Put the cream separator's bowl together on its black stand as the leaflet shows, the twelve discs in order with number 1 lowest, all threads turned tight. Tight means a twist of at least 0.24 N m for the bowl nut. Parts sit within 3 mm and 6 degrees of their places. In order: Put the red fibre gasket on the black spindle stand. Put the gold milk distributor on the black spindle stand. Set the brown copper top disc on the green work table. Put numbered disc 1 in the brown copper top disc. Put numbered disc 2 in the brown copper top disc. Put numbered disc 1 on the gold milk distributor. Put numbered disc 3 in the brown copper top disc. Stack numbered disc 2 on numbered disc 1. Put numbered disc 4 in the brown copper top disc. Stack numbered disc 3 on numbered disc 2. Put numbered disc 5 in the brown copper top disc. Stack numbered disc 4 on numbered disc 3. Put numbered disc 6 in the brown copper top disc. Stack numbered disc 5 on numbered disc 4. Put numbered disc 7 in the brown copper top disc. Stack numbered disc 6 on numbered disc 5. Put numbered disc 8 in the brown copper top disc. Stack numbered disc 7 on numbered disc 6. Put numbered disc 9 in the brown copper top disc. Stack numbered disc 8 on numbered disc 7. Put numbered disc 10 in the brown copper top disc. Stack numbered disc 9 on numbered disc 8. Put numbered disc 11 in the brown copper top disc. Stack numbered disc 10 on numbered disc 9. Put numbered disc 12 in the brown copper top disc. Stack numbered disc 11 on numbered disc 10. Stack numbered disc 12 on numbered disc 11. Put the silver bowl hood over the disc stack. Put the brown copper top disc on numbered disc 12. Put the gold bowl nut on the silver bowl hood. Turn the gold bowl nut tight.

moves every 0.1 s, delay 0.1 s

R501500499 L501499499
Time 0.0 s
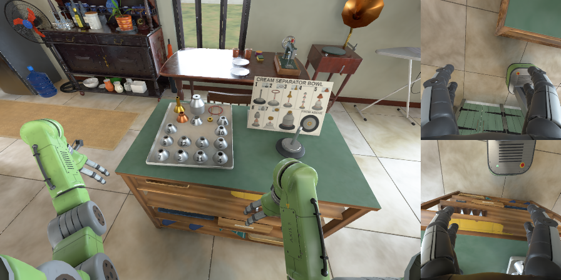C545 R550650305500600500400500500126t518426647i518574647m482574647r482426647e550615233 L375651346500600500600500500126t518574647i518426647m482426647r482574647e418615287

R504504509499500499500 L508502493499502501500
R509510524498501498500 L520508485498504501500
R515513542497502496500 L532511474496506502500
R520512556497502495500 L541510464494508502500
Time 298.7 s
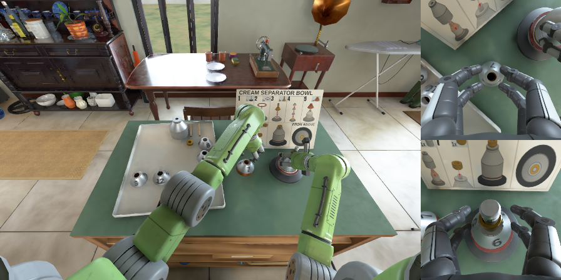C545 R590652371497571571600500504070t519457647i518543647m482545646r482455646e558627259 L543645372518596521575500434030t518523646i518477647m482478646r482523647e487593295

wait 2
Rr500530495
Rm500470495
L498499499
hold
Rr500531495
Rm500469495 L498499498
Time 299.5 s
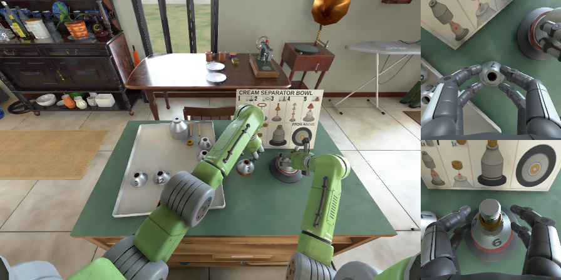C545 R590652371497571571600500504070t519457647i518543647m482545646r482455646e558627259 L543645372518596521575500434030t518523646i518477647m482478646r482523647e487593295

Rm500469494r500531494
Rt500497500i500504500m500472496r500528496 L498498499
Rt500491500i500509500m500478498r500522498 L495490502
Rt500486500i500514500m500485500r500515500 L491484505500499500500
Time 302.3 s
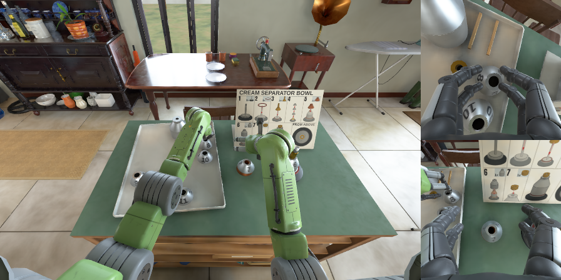C545 R542637372498571571600500503110t519437647i518563647m482563647r482437646e548622258 L491655410502586551592479531030t518523646i518477647m482478646r482523647e468601303

R500553499
R500550499
R500538499
R500526498
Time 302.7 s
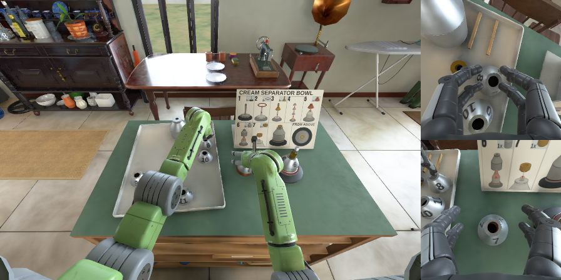C545 R541654372497571571600500504110t519437647i518563647m482563647r482437646e548628253 L491656409502586551593479531030t518523646i518477647m482478646r482523647e468601303

R500513498
hold
hold
hold
hold
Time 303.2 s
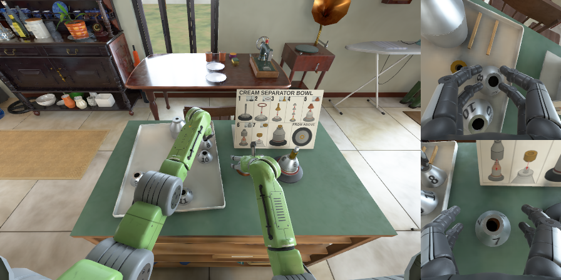C545 R542658372497571571600500504110t519437647i518563647m482563647r482437646e548629252 L491655409502586551593479531030t518523646i518477647m482478646r482523647e468601303

R501504499t500505500i500495500m500495500r500506500 L495505500t500496501i500506500m500504501r500494500
R502509500i500490500r500511500 L491511501
R502512500m500495500r500506500 L488515502t500495500i500506500m500505500r500494500
R502510500t500502500i500496500m500495500r500505500 L487514502t500494500i500506500m500506500r500494500
R501507499i500498500m500495500 L491509501t500494500i500506500m500506500r500494500
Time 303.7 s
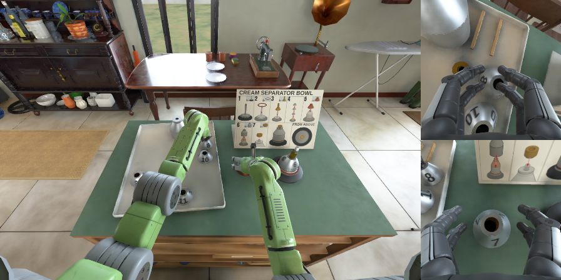C545 R542662372497571571600500504096t519442647i518554647m482557646r482445646e549630251 L487660411502586551593479531019t518518647i518483647m482482647r482517647e466603303

Rt500502500m500496500 L496503499t500494500i500506500m500506500r500494500
Rt500503499 Lt500494500i500506500m500501500r500499500
Rt500501500r500502501 Lt500494499i500506499m500500499
Rt500502500i500496500m500495500r500505500 Lt500494499i500506499r500500499
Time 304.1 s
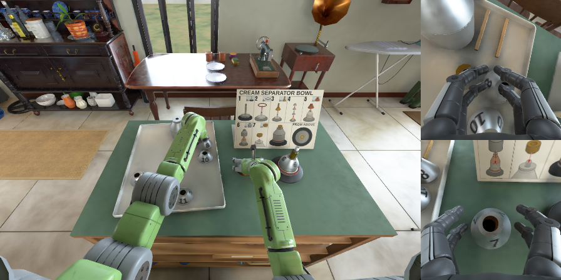C545 R543663372497571571600500504092t519445647i518553647m482553646r482447647e549630251 L486662411502586551593479531002t518509647i518491647m482485647r482514647e466603303

Rt500502500i500499500m500499500r500501500 Lt500499499i500501499m500503499r500497499
Rt500503500i500497500m500496500r500503500 Lt500496498i500506497m500509497r500490496
Ri500501500m500502500r500498500 Lt500491495i500514493m500517493r500482493
Lt500485492i500522488m500524488r500476488
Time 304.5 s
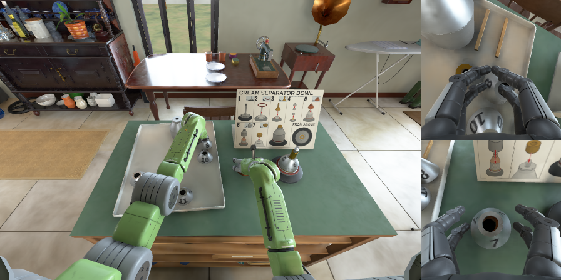C545 R543663372497571571600500504088t519447647i518551647m482550646r482450647e549630251 L486662411502586551593479531000t518506646i518493645m482489646r482510646e466603303

Lt500492496i500513494m500512495r500489495
L500500499t500499500i500502499m500501500r500499500
Lt500501500i500501500m500500501r500500501
L500500499r500499500
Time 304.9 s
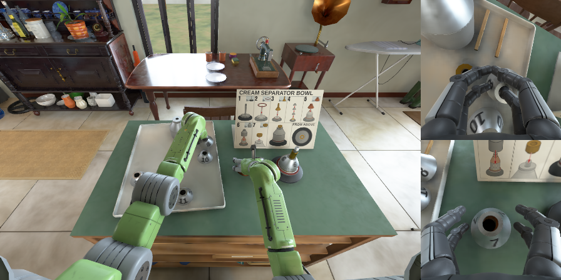C545 R543663372497571571600500504088t519448647i518552647m482552646r482448647e549630251 L486662411502586551593479531000t518506646i518494645m482492645r482507645e466603304

Li500501499
Li500502499
Lt500493497i500510495m500509496r500490495
Rt500505500i500496500m500495500r500505500 Lt500486493i500518490m500517491r500481490
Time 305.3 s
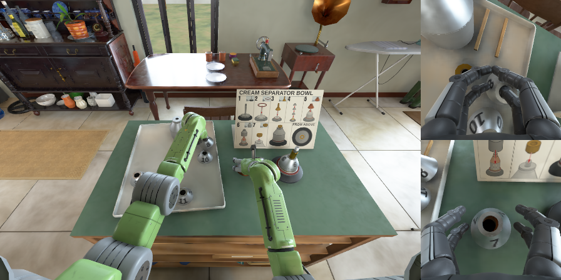C545 R543663372497571571600500504088t519448647i518552647m482552646r482448647e549630251 L486662411502586551593479531000t518507646i518494645m482492645r482508646e466603303

R499499499 Lt500488494i500517491m500516492r500483491
Ri500495500m500494500r500505500 Lt500496498i500506497m500506497r500493497
Rt500502500i500495500m500494500r500505500 Lt500501500i500499500m500499500r500500499
Ri500495500r500505500
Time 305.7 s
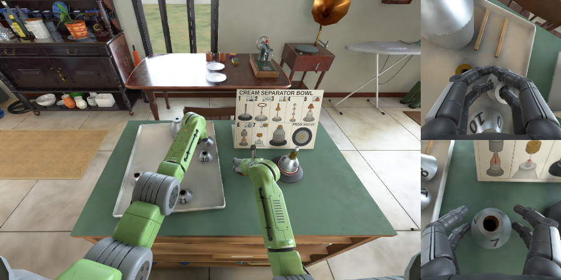C545 R542663372497571571600500504079t519453647i518548647m482547646r482453647e549630251 L486662411502586551593479531000t518506645i518495645m482493645r482507645e466603304

Rt500502500i500496500m500499500r500501500 Lr500499499
Rt500503500 Lt500497499i500505498m500504499r500495498
Rt500503500 Lt500490495i500514493m500513494r500486493
Rt500501500i500497500m500495500r500504500 Lt500486492i500520489m500519490r500479489
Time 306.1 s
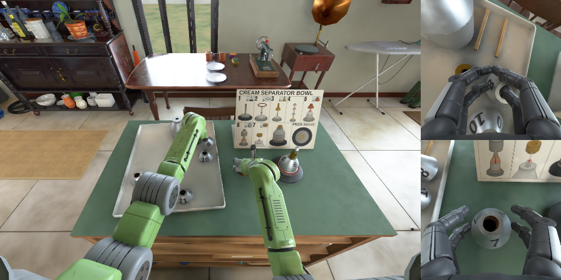C545 R542663372497571571600500504072t519455647i518543647m482546646r482454647e549630251 L486662411502586551593479531000t518507645i518494645m482492645r482508645e466603303

Ri500497500 Lt500493497i500511495m500510496r500488495
Rt500501500i500496500m500494500r500506500 Lt500501500i500500501m500500501r500498499
Lt500502501i500499501m500499501r500499500
Lt500501500i500499500r500499500
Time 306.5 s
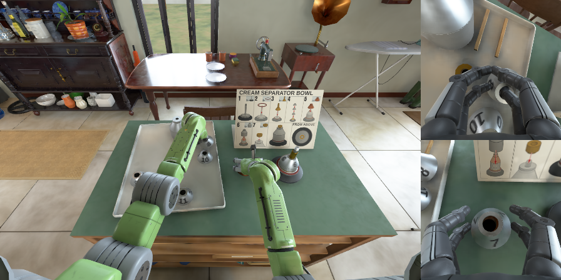C545 R542663372497571571600500504068t519456647i518540647m482545646r482454647e549630251 L486662411502586551593479531000t518507645i518494645m482492645r482508645e466603304

Ri500503500m500497500r500503500
Rr500504500 Lt500494497i500509495m500508496r500490495
Lt500487493i500517490m500517491r500481490
Rm500496500r500505500 Lt500486493i500519490m500519490r500479489
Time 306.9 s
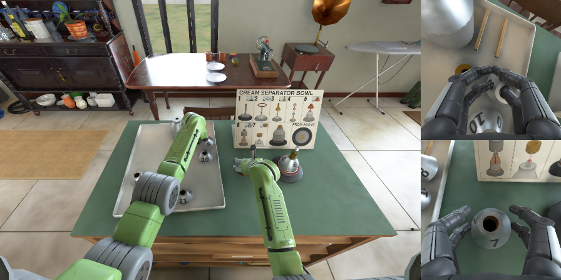C545 R542663372497571571600500504069t519457647i518542647m482546646r482454647e549630251 L486662411502586551593479531000t518507645i518495644m482493645r482507645e466603303

Rm500495500r500506500 Lt500493497i500509496m500510496r500488495
Lt500501500i500499501m500500501r500499499
Rm500494500r500507500 Lt500502501i500498501m500499501r500499500
R500494498 L500494498t500502500m500499500r500499499
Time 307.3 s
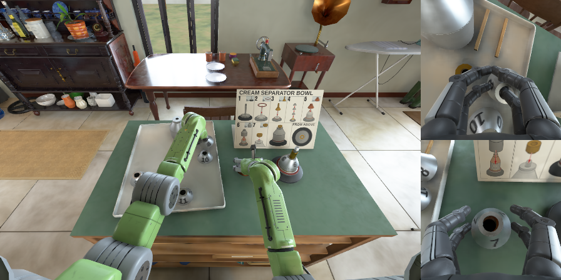C545 R542663372497571571600500504070t519457647i518542647m482546646r482454647e549630251 L486662411502586551593479531000t518507645i518494645m482493645r482508645e466603304

R499485498r500507500 L501484498
R499472499m500493501r500508500 L506474495t500494497i500508496m500508496r500490495
R499460499 L515468489500502500500t500487494i500517491m500517491r500482490
R500451499m500492500r500508499 L519471485499506501500t500486493i500519489m500519490r500480489
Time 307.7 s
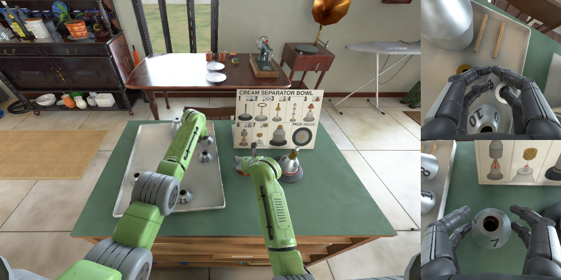C545 R542655372497570571600500504070t519457647i518542647m482546647r482455647e549628252 L488655409502586551593479531000t518507644i518495644m482493644r482507645e467601301

R500447499m500491500r500509500 L518482487498512503500t500493498i500510496m500510496r500489495
R503445499m500490499r500509499 L518492487497517504500t500501501i500499501m500500501r500499500
R507446500 L522497485496518505500t500502501i500498501m500499501r500499500
R518452500500500501500m500489499 L527497481496518505500r500499500
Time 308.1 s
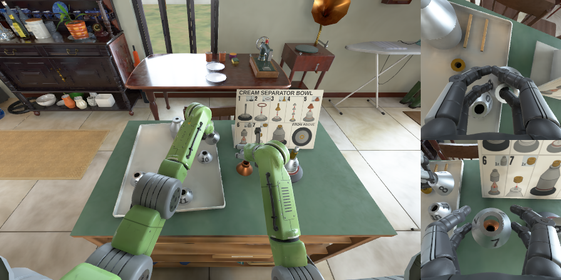C545 R543634372497570571600500504070t519457647i518542647m482545647r482455647e548621258 L496648404508587548598483514000t518507645i518494645m482493645r482508645e469599300

R532463498500500503500r500510499 L531497479497518504500
R545476497499500505500 L532497478497518504500t500494497i500509496m500508496r500490495
R552487497499500506500m500489499r500511500 L533497478497518504500t500487494i500518491m500517491r500482490
R555496497500500506500 L532497479496518504500t500486493i500519490m500519490r500480489
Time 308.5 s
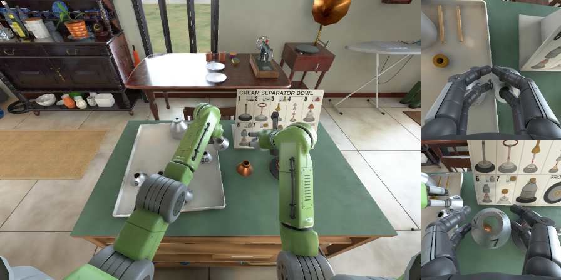C545 R560620371493571570600506504070t519457647i518542647m482545647r482455646e553616262 L510648395514590541599491486000t518506644i518495644m482493644r482507645e473598298

R555499498500500506500m500488499r500512500 L531498479496518504500t500493497i500510496m500510496r500489495
R553500498500500506500r500513499 L531497479497518504500t500501500i500499500m500499500r500499499
R552501497500500506500 L530498478497517505500t500502501i500498501m500498501r500499500
R542511497500501504500m500488499 L531497479496517504500t500502500
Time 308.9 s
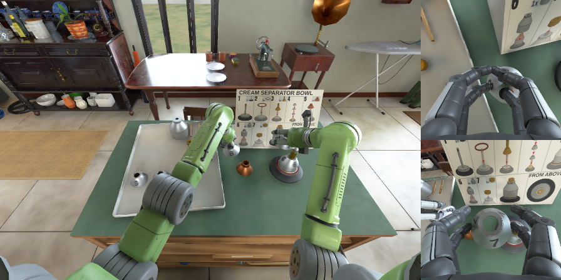C545 R579621371487570570599514504070t519457647i518542647m482545647r482455647e561613265 L522647387517593534594496465000t518507645i518494645m482493644r482508645e478596296

R526525498500501502500r500514499 L531496479496518504500
R510534498m500487499 L528497480497517504500t500494497i500509496m500509496r500490495
R502532498 L525497482497516504500t500487494i500518490m500517491r500482490
R499525498r500515499 L519501485497512503500t500486493i500519489m500519490r500480489
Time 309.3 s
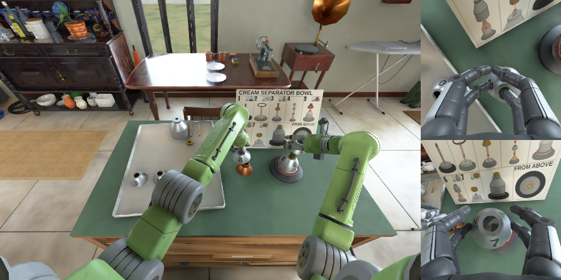C545 R589631370485570570598518504070t519457647i518542647m482545647r482455647e562617264 L534646379518595525583500444000t518507644i518495644m482493644r482507645e484592297

R499520499m500486499 L514507489498508501500t500493497i500510495m500510496r500489495
R499515499r500516499 L509513492499505501500t500501501i500499501m500499501r500499500
R499507498 L504516496t500502501i500498501m500498501r500499500
Rm500485498 L500513498r500499499
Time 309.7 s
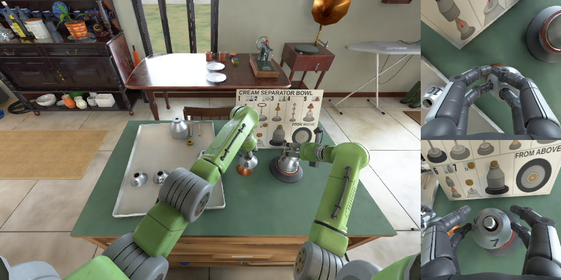C545 R590639370485570570598517504070t519457647i518542647m482545647r482455647e561619263 L540651375518596521576500435000t518508645i518494645m482492645r482508646e486593297

Rr500517498 L498507499
Lt500494497i500509496m500509496r500490495
R499499499m500484498 Lt500487494i500518491m500517492r500482491
Rr500517498 Lt500486493i500519489m500519490r500480489
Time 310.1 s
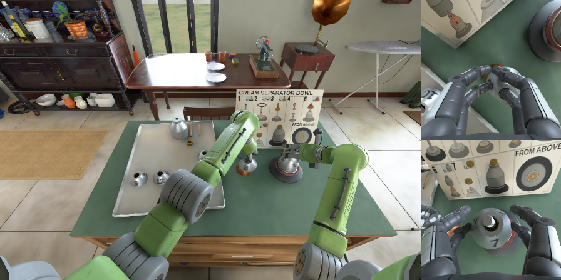C545 R590639370485570570598517504070t519457647i518542647m482545646r482456646e561619263 L540653375518596521576500435000t518507645i518495644m482493644r482507645e486594297

Lt500493497i500510495m500510496r500489495
Rm500483498r500518498e503510505 Lt500501500i500499500m500499500r500499499e500510500
Lt500502501i500498501m500499501r500500499
Rm500482498 Lt500502500r500499499
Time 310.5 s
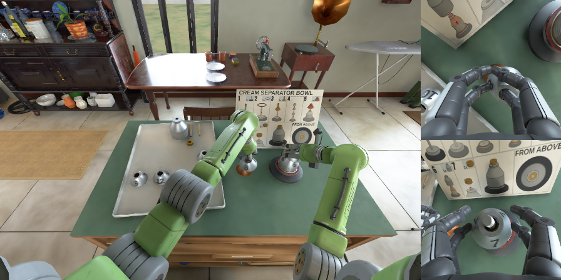C545 R590639370485570570598517504070t519457647i518542647m482545646r482456646e562622264 L540653375518596521576500435000t518507645i518494645m482492644r482507645e486595297

Lr500499500
Rr500519498 Lt500493497i500510496m500509496r500489496
Rm500481498 L499499498t500486494i500518490m500518491r500481490
Lt500486493i500519489m500519490r500480489
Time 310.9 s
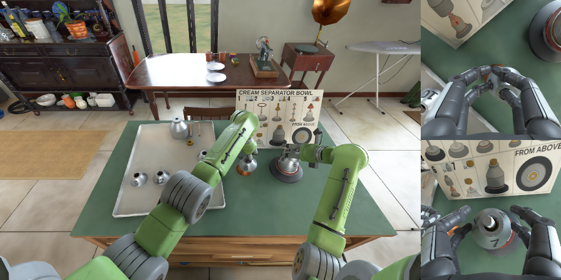C545 R590639370485570570598517504070t519457647i518542647m482545646r482456646e562622263 L540653375518596521576500435000t518507644i518495645m482493645r482507645e486595297

Lt500494497i500509495m500509496r500490495
Rm500480498r500520498 Lt500502501i500498501m500498501r500500499
Lr500500499
Lm500499500r500499499
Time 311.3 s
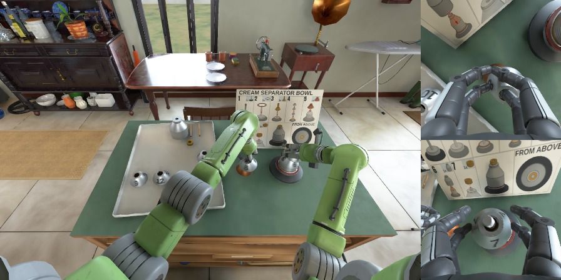C545 R590639370485570570598517504070t519457647i518542647m482545646r482456646e562622263 L540653375518596521576500435000t518507645i518494645m482493645r482508645e486595297

Rm500479498 Lt500498499i500503499m500503499r500495499
Rr500521498 Lt500492495i500512493m500512494r500487494
Lt500486492i500519488m500520489r500479489
Rm500478498 Lt500490495i500514492m500515493r500484492
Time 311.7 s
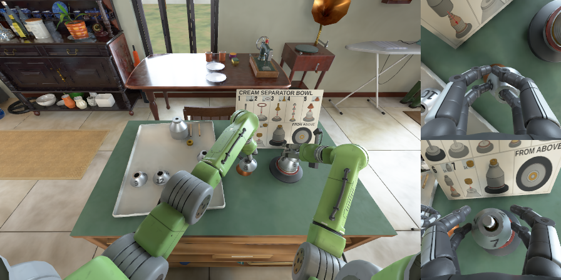C545 R590639370485570570598517504070t519457647i518542647m482545646r482456646e562622263 L540653375518596521576500435000t518506644i518495644m482493644r482507645e486595297

Lt500498499i500504498m500505498r500494497
Rr500522498 Lt500503501i500497502m500498501r500500501
Rm500478498 Lr500499500
Rm500477498 Li500498501r500499500
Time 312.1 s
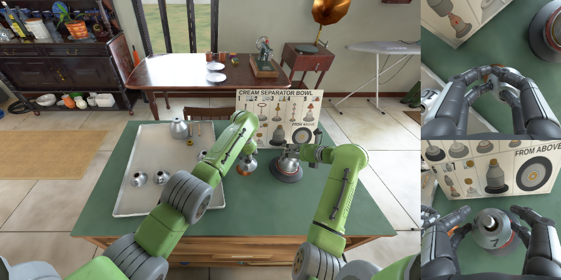C545 R590639370485570570598517504070t519457647i518542647m482544647r482456647e562622263 L540653375518596521576500435000t518509645i518493645m482492645r482508646e486595297

Rr500523497 Lt500494497i500508496m500509496r500490495
Lt500487494i500517490m500517491r500482490
Lt500486494i500519490m500519490r500480489
Lt500493497i500510495m500511495r500488494
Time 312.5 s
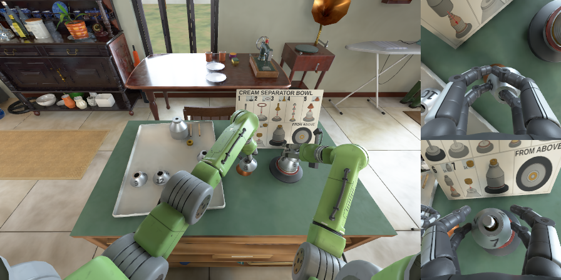C545 R590639370485570570598517504070t519457647i518542647m482544647r482455647e562622263 L540653375518596521576500435000t518506644i518495644m482493644r482506645e486595297

Rm500476497r500524497 Lt500501500i500500501m500501500r500498499
Lt500503501i500498501m500498501r500501500
Li500498501
R499500499 Lt500505501i500495501m500496501r500502500
